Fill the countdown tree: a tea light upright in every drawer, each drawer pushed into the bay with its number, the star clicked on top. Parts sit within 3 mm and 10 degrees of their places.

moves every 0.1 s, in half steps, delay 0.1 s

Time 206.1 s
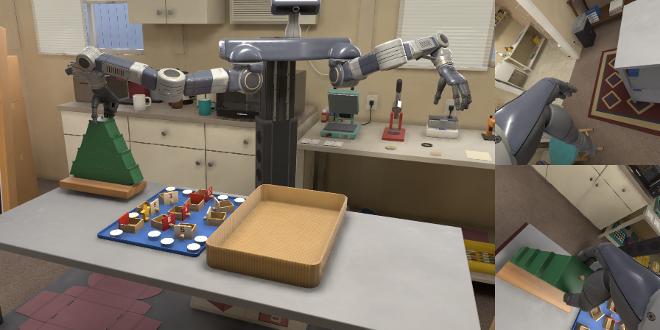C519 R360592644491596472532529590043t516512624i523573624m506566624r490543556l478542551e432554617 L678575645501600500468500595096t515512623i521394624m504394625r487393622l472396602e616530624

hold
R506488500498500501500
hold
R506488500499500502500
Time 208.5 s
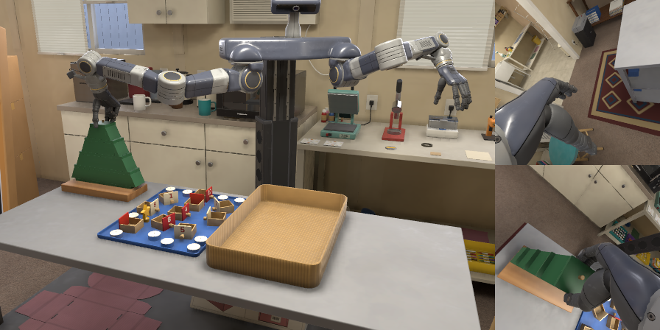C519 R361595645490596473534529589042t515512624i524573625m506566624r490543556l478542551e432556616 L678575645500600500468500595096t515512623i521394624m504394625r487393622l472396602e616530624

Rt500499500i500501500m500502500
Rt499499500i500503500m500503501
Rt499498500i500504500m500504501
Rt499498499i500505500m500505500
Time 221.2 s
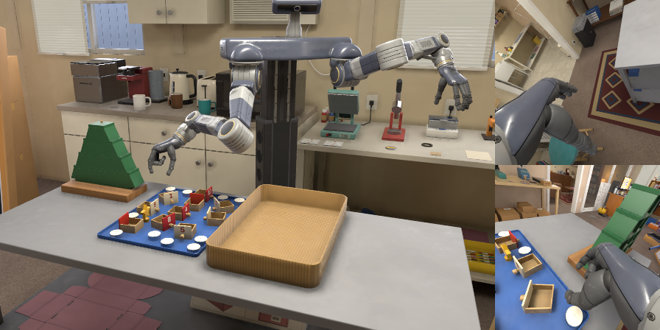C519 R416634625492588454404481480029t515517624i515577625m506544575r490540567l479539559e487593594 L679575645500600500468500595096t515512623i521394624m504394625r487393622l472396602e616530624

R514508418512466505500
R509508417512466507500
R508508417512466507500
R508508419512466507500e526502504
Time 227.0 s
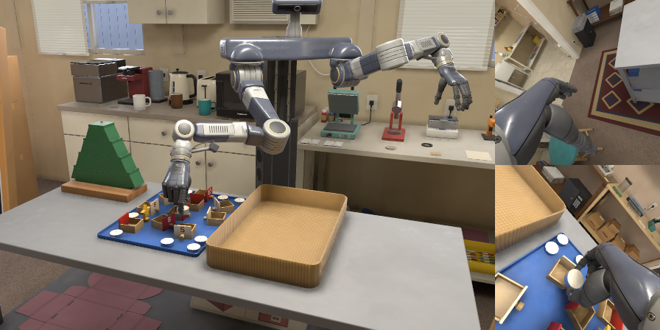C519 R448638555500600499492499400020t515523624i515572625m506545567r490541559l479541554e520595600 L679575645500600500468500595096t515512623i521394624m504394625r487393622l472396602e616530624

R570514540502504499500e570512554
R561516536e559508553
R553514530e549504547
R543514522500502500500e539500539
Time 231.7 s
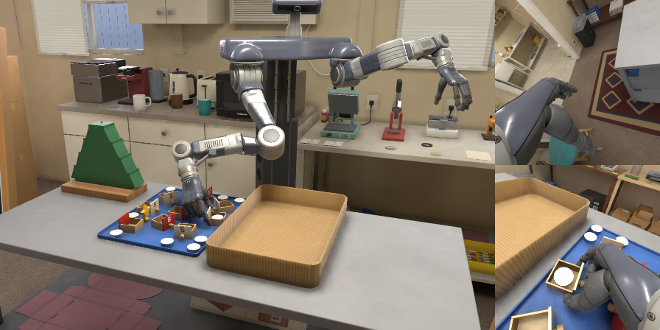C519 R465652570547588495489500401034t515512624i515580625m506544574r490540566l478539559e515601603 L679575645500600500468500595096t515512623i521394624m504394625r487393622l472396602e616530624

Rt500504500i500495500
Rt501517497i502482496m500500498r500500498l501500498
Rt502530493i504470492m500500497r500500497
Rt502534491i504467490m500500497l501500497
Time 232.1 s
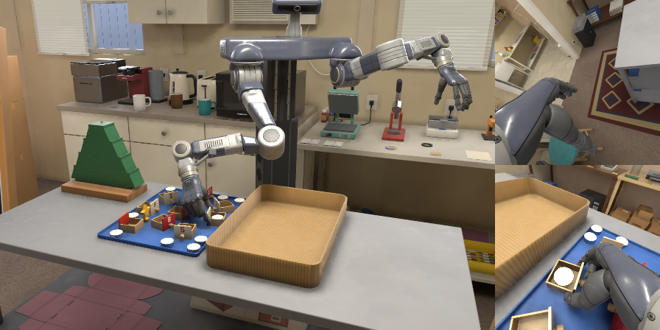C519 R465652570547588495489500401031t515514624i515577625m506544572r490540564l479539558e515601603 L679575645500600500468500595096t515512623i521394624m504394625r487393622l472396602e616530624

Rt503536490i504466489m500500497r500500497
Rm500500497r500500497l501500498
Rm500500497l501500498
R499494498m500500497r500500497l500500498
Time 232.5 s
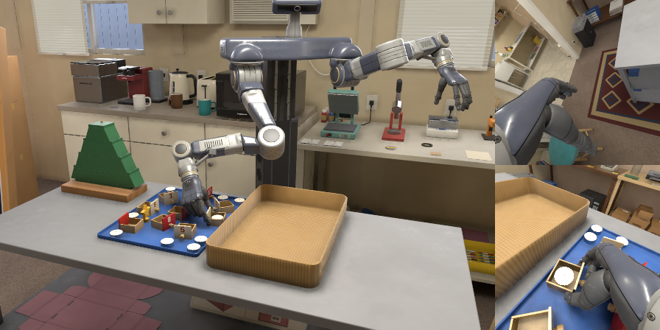C519 R465652570547588495489500401030t515515624i514577625m506544569r490540561l479539556e515601603 L679575645500600500468500595096t515512623i521394624m504394625r487393622l472396602e616530624

R499480498
R498462501499502498500t502535490m500500497r500501497l500500498e496484486
R497444505501502496500e493478481
R486442524501508496500m500500497r500501498l500501498e487484483
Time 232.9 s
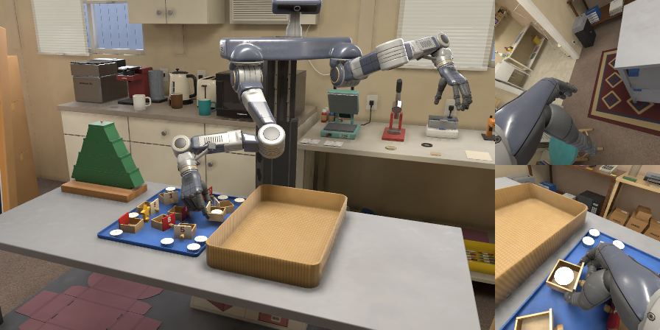C519 R464644570548588495488500401030t515515624i513577625m506544565r490540558l479539553e515598601 L679575645500600500468500595096t515512623i521394624m504394625r487393622l472396602e616530624

R468456552501522498500e480494489
R455470574501530498500e471500491
R449480583499534498500m500501499r500501499l500501499e459504492
R450486585500534500500e453508494
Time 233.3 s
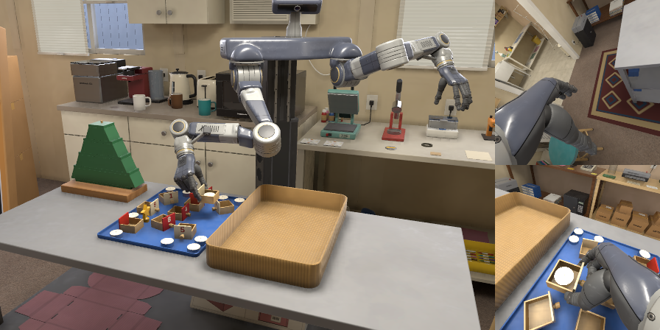C519 R455636585547587484468500405031t515515624i513577625m506544563r490541557l478540552e509597599 L679575645500600500468500595096t515512623i521394624m504394625r487393622l472396602e616530624

R449486583500534500500e445510496
R449486583502536499500t501535490i506465489r499502499l500501500e423476474
R449486583502536499500e392430451
R449484583500534500500e372416459
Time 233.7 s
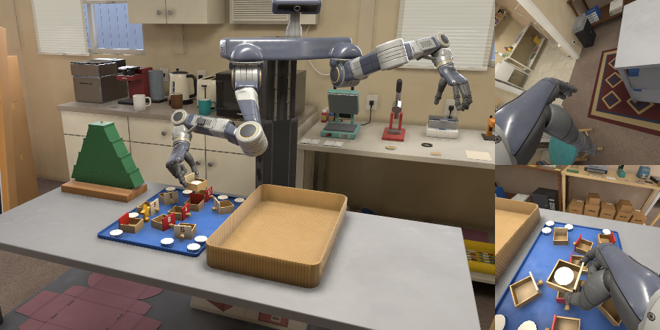C519 R445633602542587474446501416031t515515624i514577625m506545563r490543556l478542551e499596596 L679575645500600500468500595096t515512623i521394624m504394625r487393622l472396602e616530624

R449486583500534500500e366430487
R451486583502534499500e373446510
R451484583502534499500e383460526
R449484583502536499500e391468541
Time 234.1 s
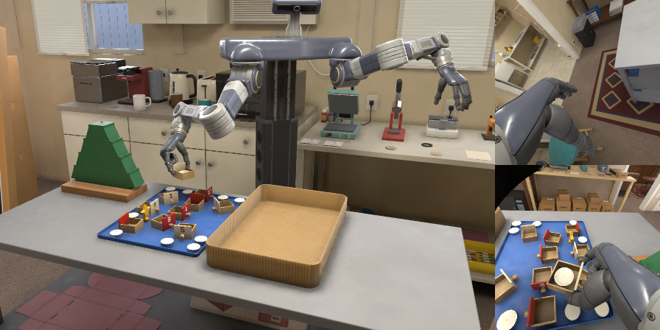C519 R433629620533587463425501434031t513515624i515577625m506545563r490543556l478542551e471580592 L679575645500600500468500595096t515512623i521394624m504394625r487393622l472396602e616530624

R449484581502536499500e395458548
R450484579500534500500t504535490e394438554
R449484575500534500500e403426562
R446486572502536499500e421424562
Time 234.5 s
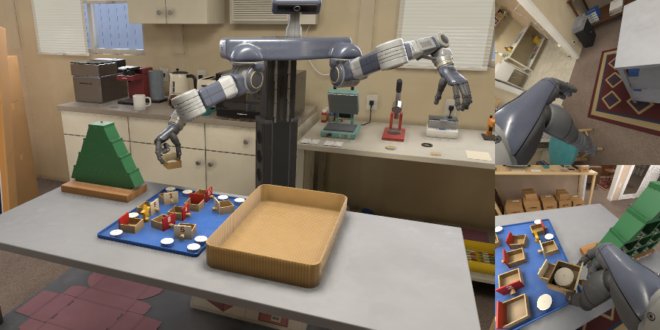C519 R421625639522587455410501457031t513515624i515577625m506545563r490543556l478542551e447569602 L679575645500600500468500595096t515512623i521394624m504394625r487393622l472396602e616530624

R445484568502536501500e442444556
R443484560501534502500e460470545
R442484554500536500500e474484534
R438484547502536499500t505535490e483480523
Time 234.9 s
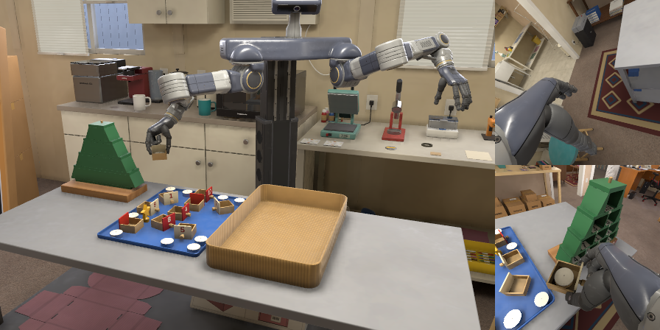C519 R408622654509587451402501483031t513515624i515577625m506545563r490543556l478542551e434557614 L679575645500600500468500595096t515512623i521394624m504394625r487393622l472396602e616530624

R436484539502536499500e489474515
R436484531501534502500e497490503
R436486525501532502500
R440486518502530499500
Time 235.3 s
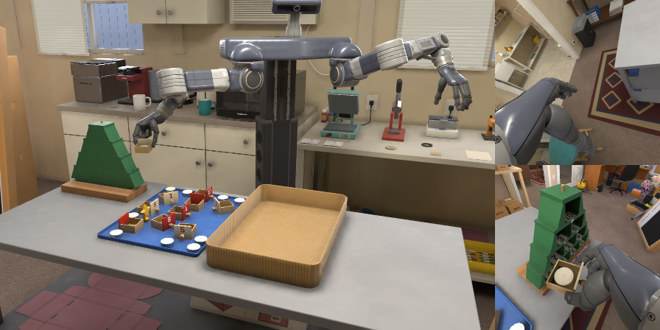C519 R393618663496587450400501510031t515515624i515577625m506545563r490543556l478542551e432553616 L679575645500600500468500595096t515512623i521394624m504394625r487393622l472396602e616530624

R448486514502528499500
R453490510501524502500
R457492503501520502500
R467494492501516502500e508486490
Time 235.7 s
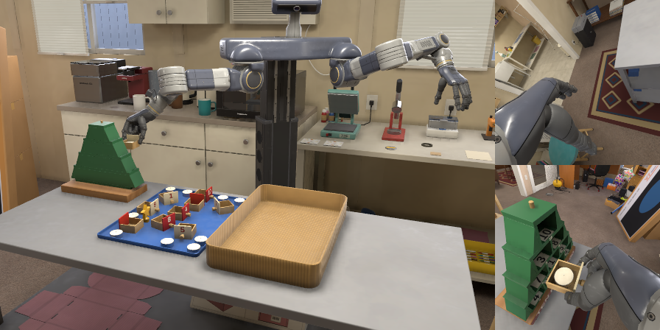C519 R380615666487587452404501529031t515515624i515577625m506545563r490543556l478542551e433551615 L679575645500600500468500595096t515512623i521394624m504394625r487393622l472396602e616530624

R478496479
R490500476500502500500
R496500486
hold
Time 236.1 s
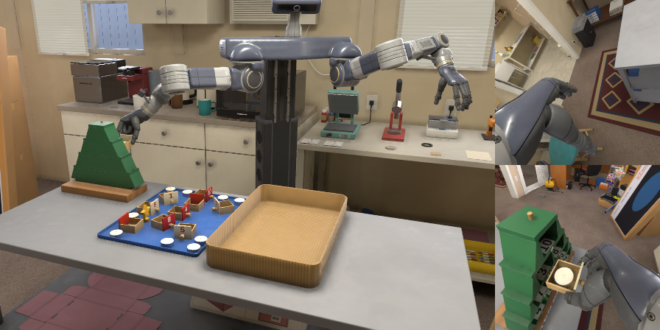C519 R376615663484587453406501534031t515515624i515577625m506545563r490543556l478542551e435549612 L679575645500600500468500595096t515512623i521394624m504394625r487393622l472396602e616530624

R502500499
hold
hold
hold
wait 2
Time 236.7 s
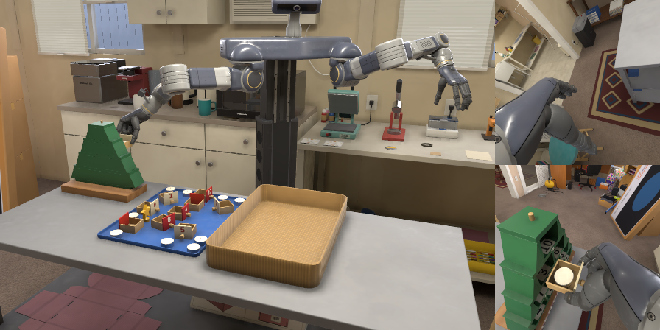C519 R376614663484587453406501534031t515515624i515577625m506545563r490543556l478542551e436549611 L679575645500600500468500595096t515512623i521394624m504394625r487393622l472396602e616530624

R503502505487502497500
R504506509470504497500
R503508510464502497500
R502508506470500497500
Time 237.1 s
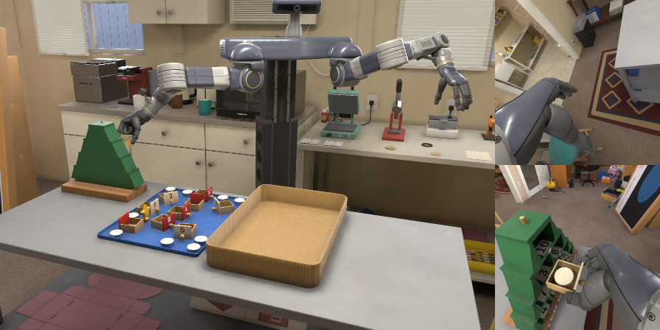C519 R376615663484579441407508535031t515515624i515577625m506545563r490543556l478542551e432549616 L679575645500600500468500595096t515512623i521394624m504394625r487393622l472396602e616530624

R502502499496500501500e493494512
R504492493521500503500
R505488488536500503500
R504490491536500503500
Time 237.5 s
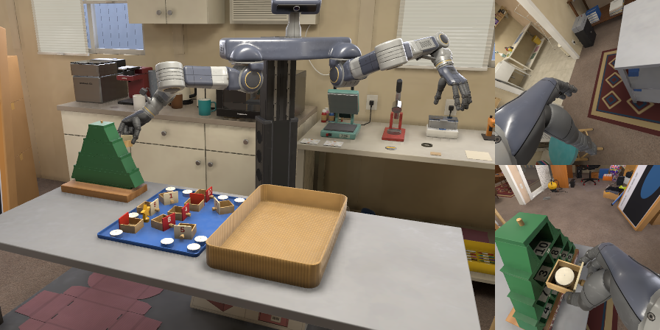C519 R376614663484583446407505535031t515515624i515577625m506545563r490543556l478542551e433548615 L679575645500600500468500595096t515512623i521394624m504394625r487393622l472396602e616530624

R501494496521500503500
R500498500508500500500
hold
hold
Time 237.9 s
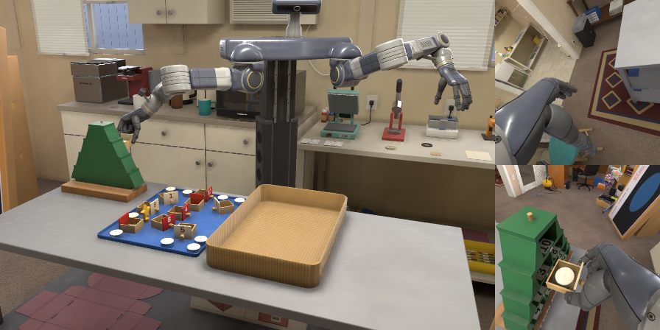C519 R376614663483588455407501536031t515515624i515577625m506545563r490543556l478542551e436549611 L679575645500600500468500595096t515512623i521394624m504394625r487393622l472396602e616530624

R498502486498500501500
R494504477e502494499
R493504475
R494502477
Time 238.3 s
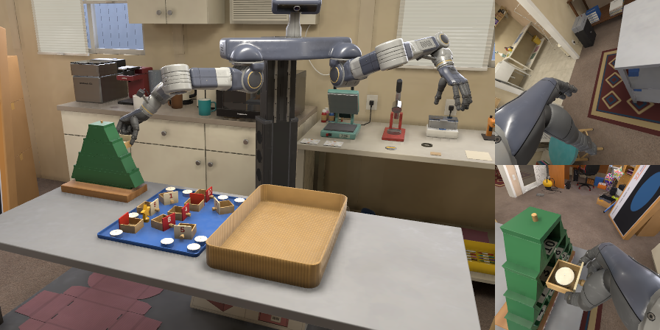C519 R375614660483587454407501536031t515515624i515577625m506545563r490543556l478542551e438549609 L679575645500600500468500595096t515512623i521394624m504394625r487393622l472396602e616530624

R493502475
R492502471
R492502471
R493502473
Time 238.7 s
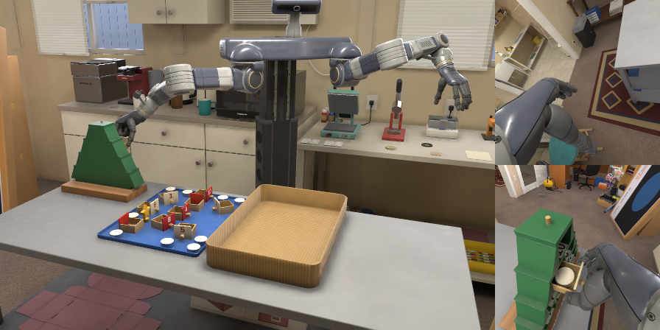C519 R373615655483587454407501536031t515515624i515577625m506545563r490543556l478542551e440549606 L679575645500600500468500595096t515512623i521394624m504394625r487393622l472396602e616530624

R494502477
R495502481
R499500488
R501500496
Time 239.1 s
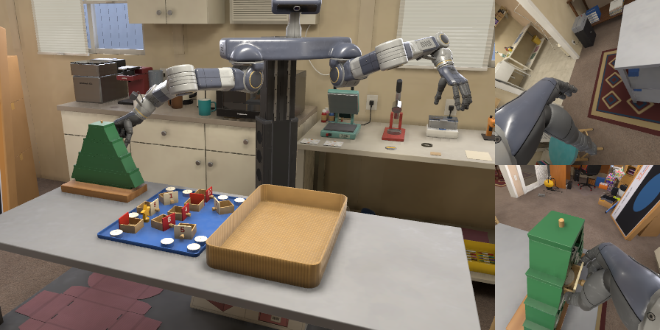C519 R371615651483587454407501536031t515515624i515577625m506545563r490543556l478542551e443549604 L679575645500600500468500595096t515512623i521394624m504394625r487393622l472396602e616530624

hold
hold
Rt502518497i502482497
Rt500499500i500499500
Rt500499500i500501500
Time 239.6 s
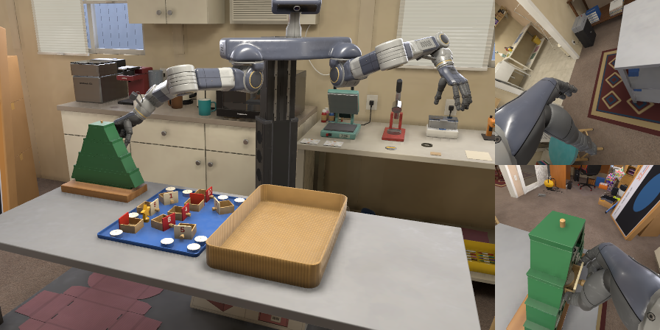C519 R371615651483587454407501536031t515515624i515577625m506545563r490543556l478542551e443549604 L679575645500600500468500595096t515512623i521394624m504394625r487393622l472396602e616530624

Rt500498500i500502500
Rt500497500i500503500
Rt500496500i500504500m500499503r500499502l500500501
Rt500498500m500500506r501496503l501498505
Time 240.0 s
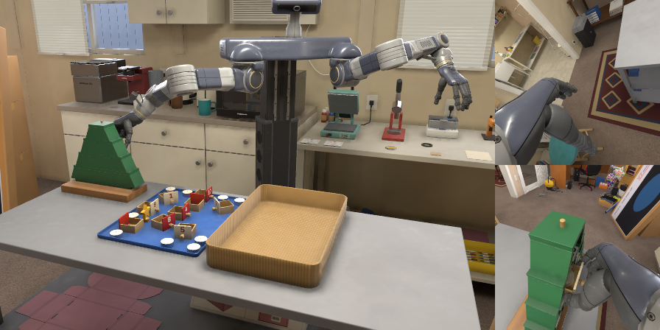C519 R371615651483587454407501536036t515512624i515581625m506545563r490543556l478542551e443549604 L679575645500600500468500595096t515512623i521394624m504394625r487393622l472396602e616530624

Rt500501500i501500500m500500506r500499505l500499503
R506496509i500499500m500500506r500499503l501498505e490490511
R518486528500498500500m500499505r500501505l501499504
R531484531495490503500m500499504r500499505
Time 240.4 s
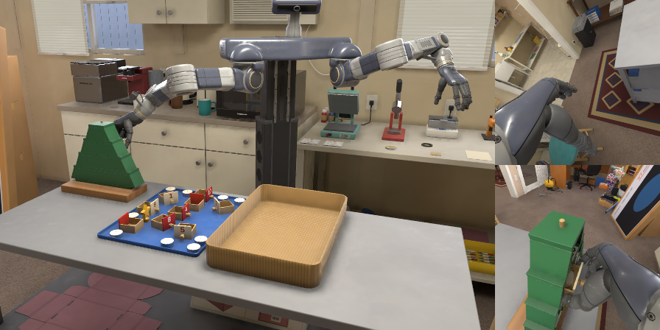C519 R372614652483587454406501535037t515511624i515582625m506544571r490541561l478540556e441547605 L679575645500600500468500595096t515512623i521394624m504394625r487393622l472396602e616530624

R542492512487480505500m500500503r500499505l501499502
R540498494485478506500r500500502l500500501
R528498487488484503500r500500501l500500501
R514500484492490502500
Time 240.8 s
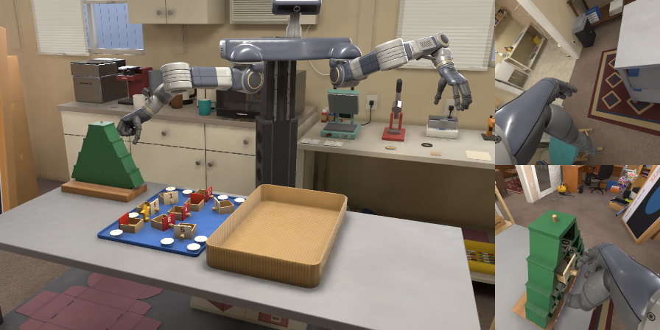C519 R379612655486583446403500524036t515511624i515582625m506544574r490540566l479539559e437548610 L679575645500600500468500595096t515512623i521394624m504394625r487393622l472396602e616530624

R504502483
R497502482e501492502
R495500481
R495500483
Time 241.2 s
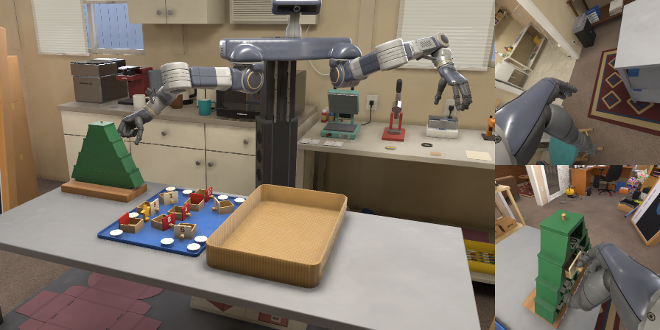C519 R381612651488581443402500520036t515511624i515582625m506544574r490540566l479539559e437547610 L679575645500600500468500595096t515512623i521394624m504394625r487393622l472396602e616530624

R496500485
R497500488
hold
R501500496
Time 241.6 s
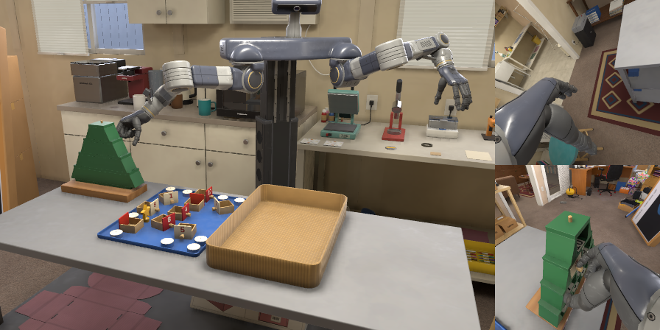C519 R380612648488581443402500520036t515511624i515582625m506544574r490540566l479539559e439546608 L679575645500600500468500595096t515512623i521394624m504394625r487393622l472396602e616530624

hold
Ri501500500
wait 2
R508498516t500501500i500498500
R518492530502498499500t501510499i501490499m500500499r500500499l500500499
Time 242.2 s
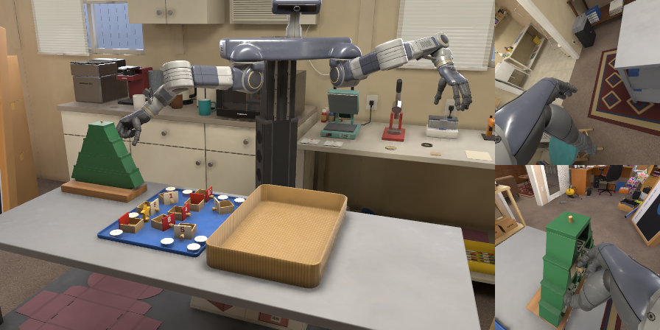C519 R380612649488581443402500520036t515512624i515582625m506544574r490540566l479539559e439546608 L679575645500600500468500595096t515512623i521394624m504394625r487393622l472396602e616530624

R537480515510498499500t502521497i502479497m500500497r500500497l501500497
R551468483518496497500t503533492i504469492e541480458
R549472444522494496500t499496501i499506501m500500501r500500501l500500501e574478433
R542488415522494498500l500500502e600488422
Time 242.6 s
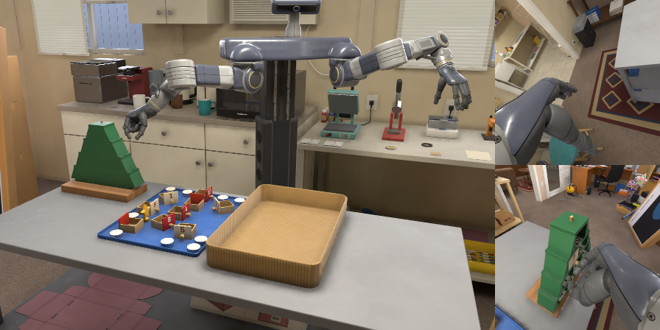C519 R388607649490586450402499518000t517536620i518556621m506544572r490540563l479539557e442545605 L679575645500600500468500595096t515512623i521394624m504394625r487393622l472396602e616530624

R528506402520494499500t498480504e611498428
R518520402518496497500r500500501l500500501e608506445
R512528404515496496500e601510457
R508530403514496498500e591510470
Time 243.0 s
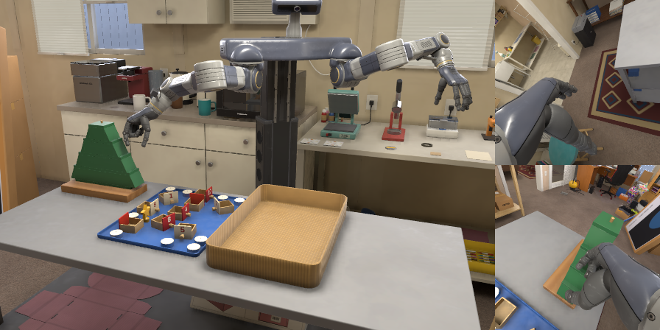C519 R394609629493593463401499514029t515517624i515577625m506544574r490540566l479539559e466544589 L679575645500600500468500595096t515512623i521394624m504394625r487393622l472396602e616530624

R505534401512498499500e583510478
R503536402512498499500e571508486
R504538404512496499500e556506492
R502538404512496499500e544504495
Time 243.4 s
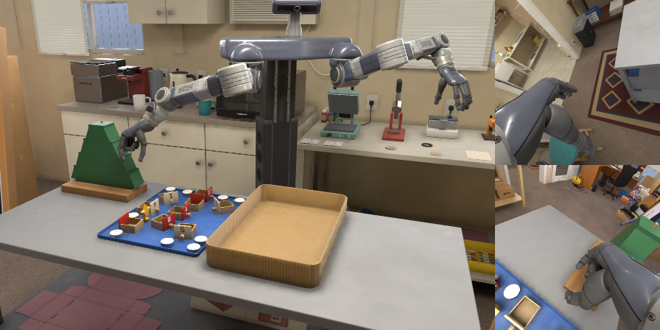C519 R395618605496596473401499511029t515516624i515577625m506544574r490540566l478539560e488546584 L679575645500600500468500595096t515512623i521394624m504394625r487393622l472396602e616530624

R502538404512498499500e531500498
R504538404512498499500
R504538406512498499500
R502538404512498499500
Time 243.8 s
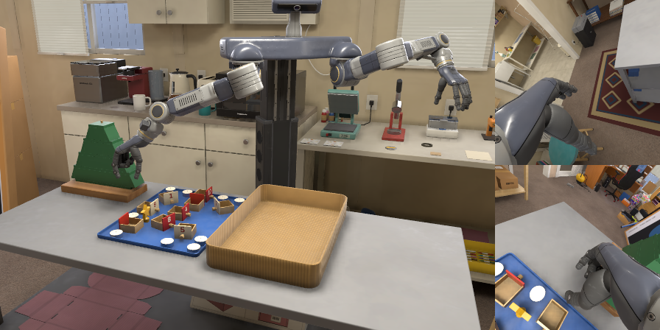C519 R395625587497598481400499509029t515516624i515577625m506544574r490540566l478539560e493546583 L679575645500600500468500595096t515512623i521394624m504394625r487393622l472396602e616530624

R502540404512498499500
R502538404512498499500
R503536406512498497500
R502536411510498497500
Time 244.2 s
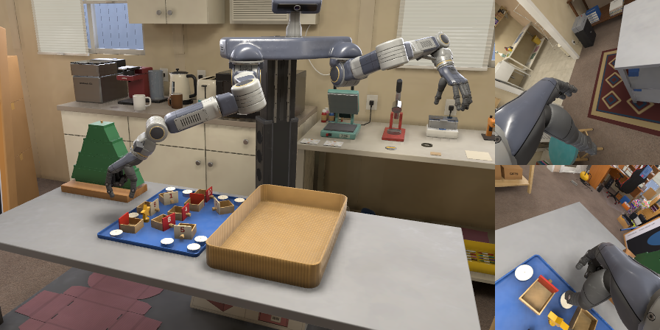C519 R396634563499600492400500506029t515516624i515577625m506544574r490540566l478539560e496562584 L679575645500600500468500595096t515512623i521394624m504394625r487393622l472396602e616530624

R502534419508498500500e475546507
R502530427508498500500e469532506
R502524437506498498500
R504520451504498499500
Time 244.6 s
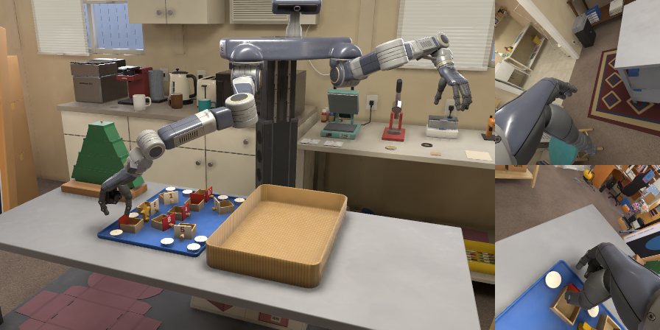C519 R396640549500600499400500505029t515516624i515577625m506544574r490540566l478539560e491570585 L679575645500600500468500595096t515512623i521394624m504394625r487393622l472396602e616530624

R503512472
R501506489500500500500
hold
hold
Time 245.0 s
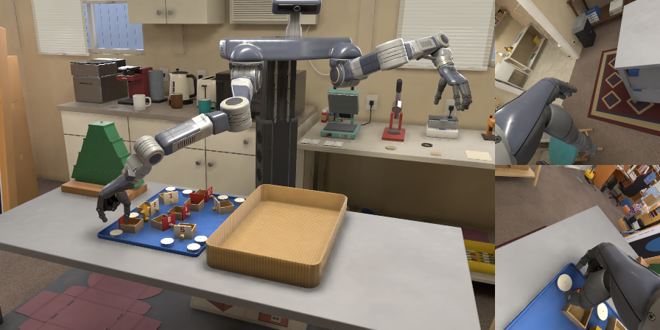C519 R396642545500600500400500504029t515516624i515577625m506544574r490540566l478539560e486573586 L679575645500600500468500595096t515512623i521394624m504394625r487393622l472396602e616530624

R500520500
R499538498
R498542499
R499538498
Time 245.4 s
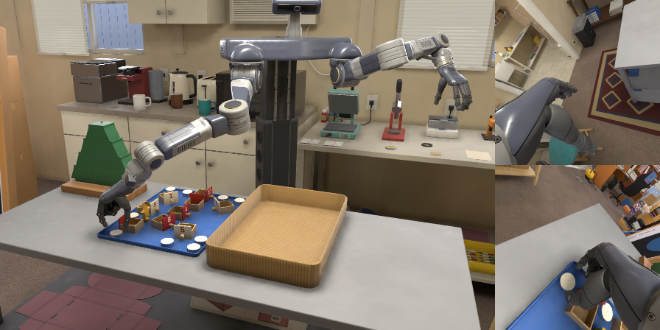C519 R396647545500600500400500504029t515516624i515577625m506544574r490540566l478539560e485575587 L679575645500600500468500595096t515512623i521394624m504394625r487393622l472396602e616530624

R502530499
R502524499
hold
R499506498
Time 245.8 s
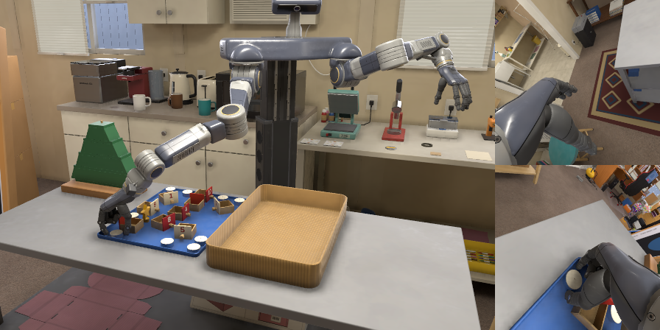C519 R396653545500600500400500504029t515516624i515577625m506544574r490540566l478539560e483579588 L679575645500600500468500595096t515512623i521394624m504394625r487393622l472396602e616530624

hold
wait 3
Rt500509500i500492500
Rt500503500i500498500
Rt501507499i501494499m500500498r500501498l501500498
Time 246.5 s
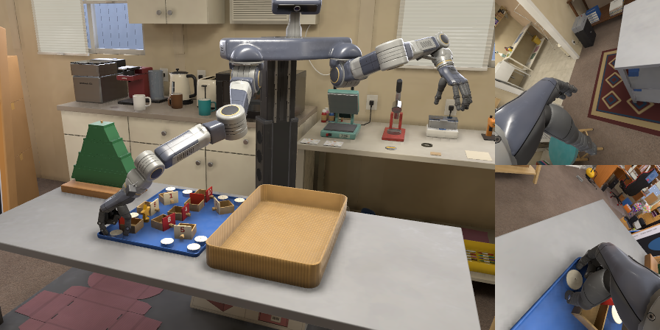C519 R396653545500600500400500504027t515518624i515576625m506544574r490540566l478539560e483580589 L679575645500600500468500595096t515512623i521394624m504394625r487393622l472396602e616530624

Rt500504500i500495500m500500501r500500501l501500500
Ri500496500m500500501r500500501
Rt500501500i500498500m500500501r500500501
Rt501504499i501496499m500500497r500500497l500500498
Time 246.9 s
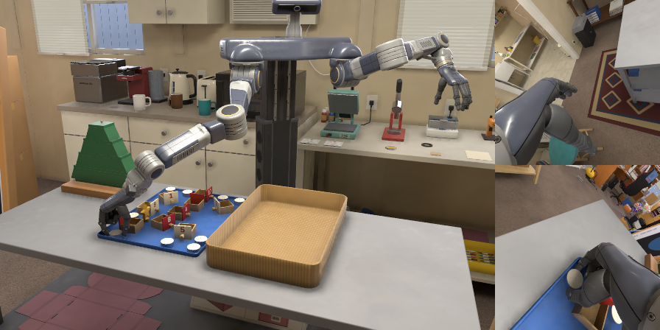C519 R396653545500600500400500504021t515522625i515572626m506544574r490540566l479539559e483580589 L679575645500600500468500595096t515512623i521394624m504394625r487393622l472396602e616530624

hold
R501486498t501507499i501494499m500500497r500500497l500500497e507484494
R502456499500496500500t500507499i500494499m500500497r500500497l500500497e517466485
R505444503500486500500m500500497r500500497e528458482
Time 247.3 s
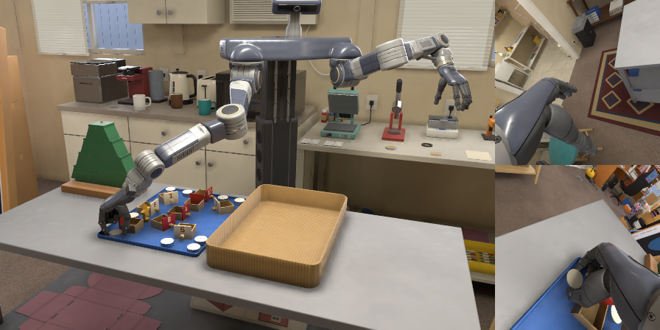C519 R396652545500600500400500504020t515522624i516572625m506544571r490540563l479539557e483578588 L679575645500600500468500595096t515512623i521394624m504394625r487393622l472396602e616530624

R508456506502474499500m500500497l500501498e531456486
R509472510502466501500m500500497r500501498e526454487
R509482512501464502500
R509486512500464500500
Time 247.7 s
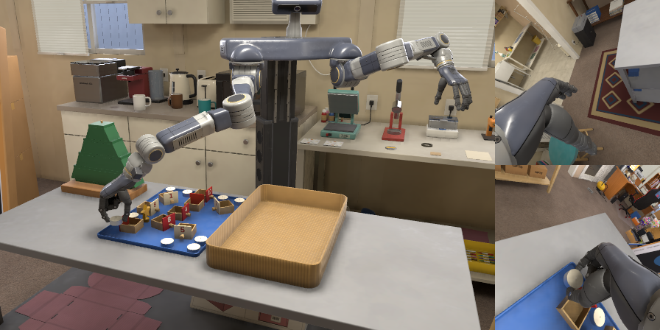C519 R397642547500600500401500486020t515523624i515572625m506544568r490540560l479540554e489569585 L679575645500600500468500595096t515512623i521394624m504394625r487393622l472396602e616530624

R509486510500462500500
R509486510500462500500
R509488512502462499500e473432501
R509492512502462499500e466436505
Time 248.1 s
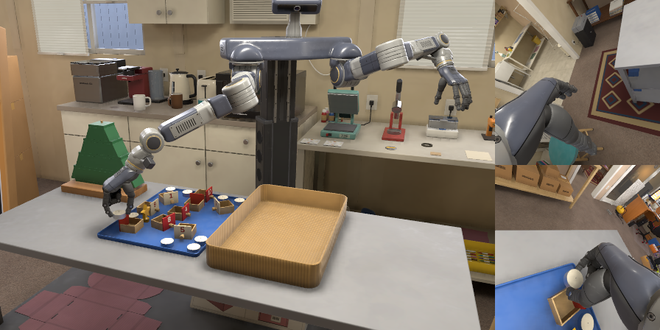C519 R399639549500600499409500459020t515523624i515572625m506544566r490541560l479540554e489556583 L679575645500600500468500595096t515512623i521394624m504394625r487393622l472396602e616530624

R509496510500462500500e476468504
R509498510501460502500e484492502
R509502510501460502500
R509504510500462500500
